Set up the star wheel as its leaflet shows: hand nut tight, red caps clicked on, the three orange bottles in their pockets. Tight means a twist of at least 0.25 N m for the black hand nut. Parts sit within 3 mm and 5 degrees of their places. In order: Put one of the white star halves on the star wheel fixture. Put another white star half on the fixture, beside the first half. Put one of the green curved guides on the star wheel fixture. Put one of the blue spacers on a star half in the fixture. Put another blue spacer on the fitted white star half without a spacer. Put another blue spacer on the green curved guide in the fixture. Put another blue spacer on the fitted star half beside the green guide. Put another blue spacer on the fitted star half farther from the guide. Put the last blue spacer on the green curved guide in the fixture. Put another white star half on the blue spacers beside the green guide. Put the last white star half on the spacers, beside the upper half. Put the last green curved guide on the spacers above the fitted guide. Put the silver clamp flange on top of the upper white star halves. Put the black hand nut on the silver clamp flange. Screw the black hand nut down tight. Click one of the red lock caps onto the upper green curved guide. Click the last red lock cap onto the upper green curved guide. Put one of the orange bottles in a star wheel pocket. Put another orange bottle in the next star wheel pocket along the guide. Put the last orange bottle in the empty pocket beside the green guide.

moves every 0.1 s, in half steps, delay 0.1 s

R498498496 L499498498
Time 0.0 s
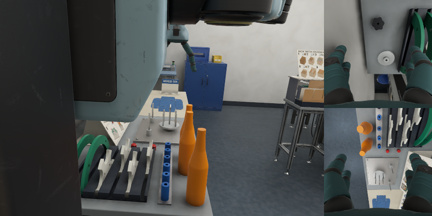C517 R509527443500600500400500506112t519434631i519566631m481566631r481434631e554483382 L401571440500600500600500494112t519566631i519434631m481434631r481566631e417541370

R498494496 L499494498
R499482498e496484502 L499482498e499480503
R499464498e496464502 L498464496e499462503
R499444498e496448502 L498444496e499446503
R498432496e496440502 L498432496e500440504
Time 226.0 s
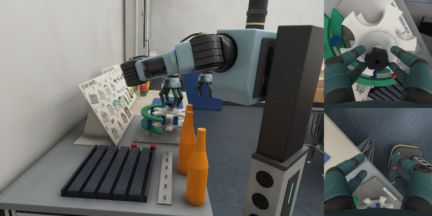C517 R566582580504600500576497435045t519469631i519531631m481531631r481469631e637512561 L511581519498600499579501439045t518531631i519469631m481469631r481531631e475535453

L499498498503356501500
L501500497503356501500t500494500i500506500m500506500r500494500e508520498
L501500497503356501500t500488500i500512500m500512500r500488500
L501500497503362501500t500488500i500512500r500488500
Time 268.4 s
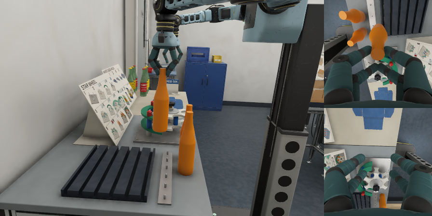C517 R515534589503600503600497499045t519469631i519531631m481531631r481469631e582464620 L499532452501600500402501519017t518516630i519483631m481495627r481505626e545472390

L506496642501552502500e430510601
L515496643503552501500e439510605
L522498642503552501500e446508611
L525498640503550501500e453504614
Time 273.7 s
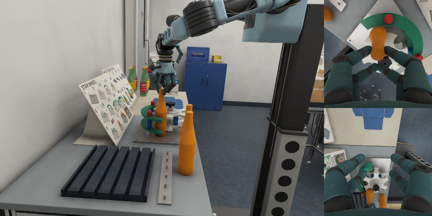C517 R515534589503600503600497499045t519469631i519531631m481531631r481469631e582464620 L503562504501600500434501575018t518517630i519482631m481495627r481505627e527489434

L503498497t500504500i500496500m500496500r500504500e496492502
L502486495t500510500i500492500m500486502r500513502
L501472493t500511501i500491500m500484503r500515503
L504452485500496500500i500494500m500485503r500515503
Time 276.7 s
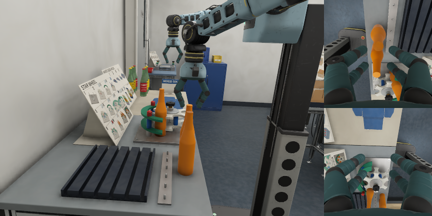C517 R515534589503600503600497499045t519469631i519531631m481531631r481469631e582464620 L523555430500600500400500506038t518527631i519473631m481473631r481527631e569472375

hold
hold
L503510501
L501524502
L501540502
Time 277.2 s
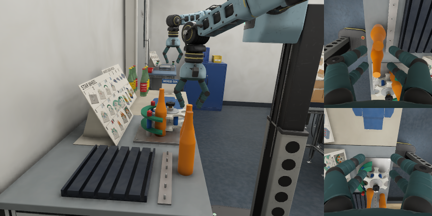C517 R515534589503600503600497499045t519469631i519531631m481531631r481469631e582464620 L523556431500600500400500506038t518527631i519473631m481473631r481527631e569472376

L501548502t500494500i500506500m500506500r500494500
L503546501t500488500i500512500m500512500r500488500
L503538501t500488500i500512500m500512500
L504524500t500497499i500505499m500506499r500495499
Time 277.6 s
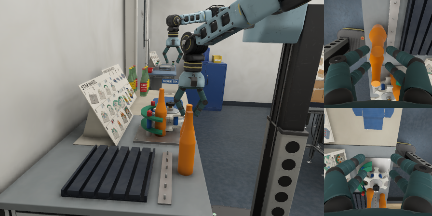C517 R515534589503600503600497499045t519469631i519531631m481531631r481469631e582464620 L523563431500600500400500506024t518520631i519479631m481479631r481520631e566474377

Lt500490495i500517493m500517493r500483493
Lt500480490i500531483m500528484r500472484
Lt500475487i500536478m500533479r500467479
Li500536478m500523484r500477484
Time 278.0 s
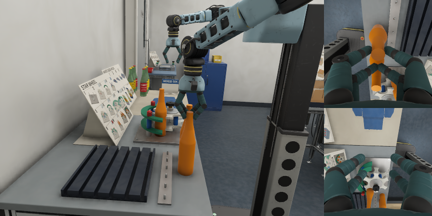C517 R515534589503600503600497499045t519469631i519531631m481531631r481469631e582464620 L523565431500600499400500506018t518517630i519483630m481495626r481505626e565475377

Lt500475488i500537478m500523485r500477485
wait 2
L499490503
L493478508
L474462521501504502500e478494510
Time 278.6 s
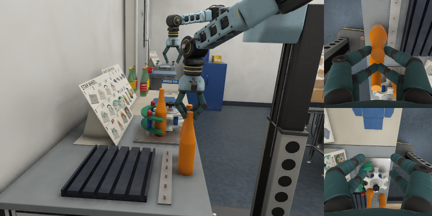C517 R515534589503600503600497499045t519469631i519531631m481531631r481469631e582464620 L523565431500600500400500506017t518516629i519483630m481495626r481505626e565475377

L451454538501508502500
L428454558500512500500
L409456571500514500500
L398458580500514500500
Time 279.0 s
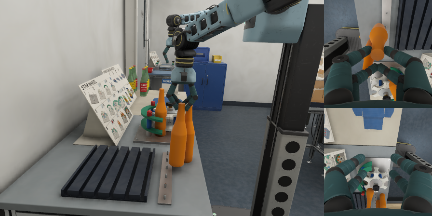C517 R515533589503600503600497499045t519469631i519531631m481531631r481469631e582464620 L515558437500600500401500511017t518516629i519483630m481495626r481505626e560475380

L395460584501516502500
L394462584501516502500
L396462585499516503500e414504590
L406462592499516503500e419500597
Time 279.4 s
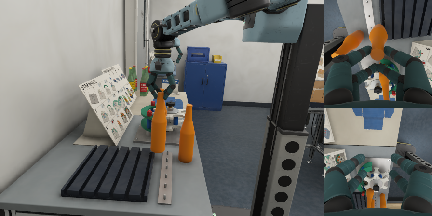C517 R515534589503600503600497499045t519469631i519531631m481531631r481469631e582464620 L497553450501600500402501519017t518516629i519482630m481495626r481505626e545478391

L418460599499516503500i500538477e426496602
L434460610501516502500e435496607
L447458619501516502500
L456458624501516502500
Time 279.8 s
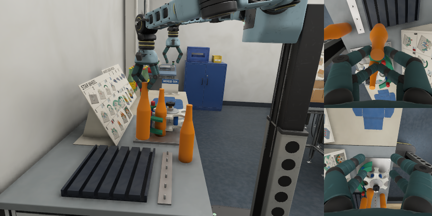C517 R515534589503600503600497499045t519469631i519531631m481531631r481469631e582464620 L483547467501600500404501528017t518516629i519482630m481495626r481505626e533478407

L460458629500516504500
L463458629500516504500
L465458629500516504500
L466458626501516502500
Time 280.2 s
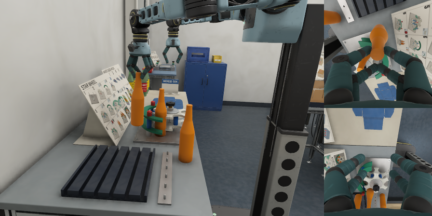C517 R515534589503600503600497499045t519469631i519531631m481531631r481469631e582464620 L475541488501600500407501537017t518516629i519482630m481495626r481505626e525477426

L471460623501516502500
L497464614501516502500
L529470601500516504500
L568478585500516504500e508492541
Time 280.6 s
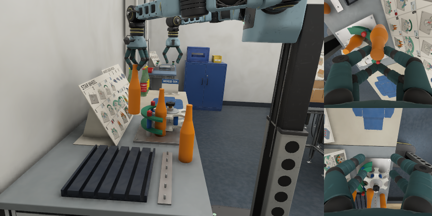C517 R515534590503600503600497499045t519469631i519531631m481531631r481469631e582464620 L471535508502600500411501545017t518516629i519482630m481495626r481505626e524475450

L597484572502514504500t500477490i500538476e500496509
L606492557501514502500e498496496
L599500547500512500500
L572506531
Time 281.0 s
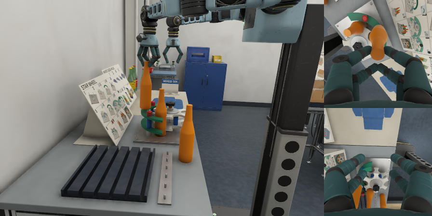C517 R515534589503600503600497499045t519469631i519531631m481531631r481469631e582464620 L485533520499600500415499552017t518516630i519483630m481495626r481505626e525474454

L546510518
L523508507502502499500
L511502499502502499500
hold
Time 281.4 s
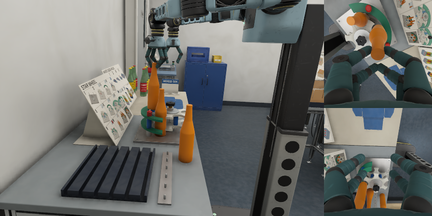C517 R515534590503600503600497499045t519469631i519531631m481531631r481469631e582464620 L492535524500600500416500555017t518516630i519483630m481495626r481505626e525474454

hold
hold
hold
hold
hold
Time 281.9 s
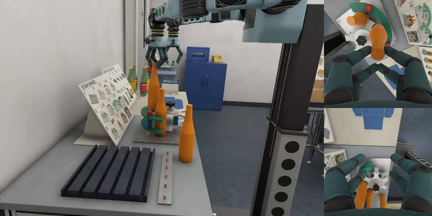C517 R515534589503600503600497499045t519469631i519531631m481531631r481469631e582464620 L492535524500600501417500555017t518516630i519483630m481495626r481505626e525475454

L502496495
hold
hold
hold
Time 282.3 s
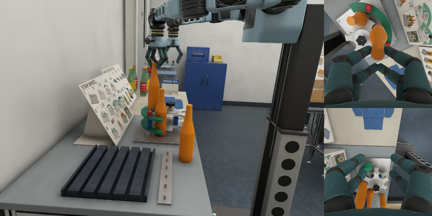C517 R515534589503600503600497499045t519469631i519531631m481531631r481469631e582464620 L492535524500600501417500555017t518516630i519483630m481495626r481505626e525475454

hold
L505496496
L506496495
L506496493
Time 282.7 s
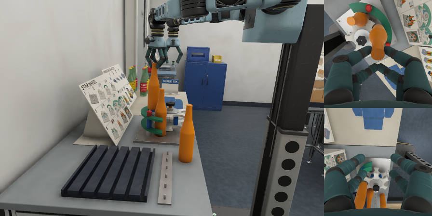C517 R515534589503600503600497499045t519469631i519531631m481531631r481469631e582464620 L492535524500600501417500555017t518516630i519483630m481495626r481505626e525475453

L506496493
L504498494
L505502496
L503510497
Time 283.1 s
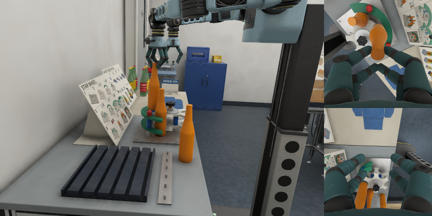C517 R515534589503600503600497499045t519469631i519531631m481531631r481469631e582464620 L493535523500600501417500555017t518516630i519483630m481495626r481505626e525475453

L503516497
L503520497
L503520497
L503514497
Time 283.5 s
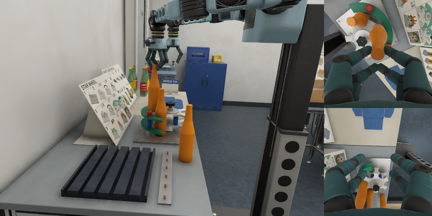C517 R515534590503600503600497499045t519469631i519531631m481531631r481469631e582464620 L493537523500600501417500555017t518516630i519483630m481495626r481505626e525476453

hold
hold
hold
hold
